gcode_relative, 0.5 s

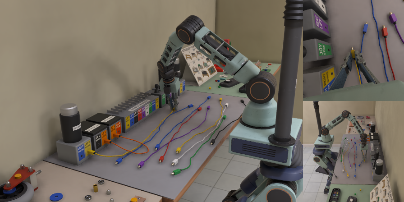R 552 -283 30, 4 -38 -93, -100 -10 0, 12. Base. Camera -226 1261 661, 48 -81 -33, -86 -50 -3

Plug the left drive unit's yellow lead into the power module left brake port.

G91 G1 X-0.4 Y48.0 Z42.3 A-0.1 B-0.2 C17.4 S0.5
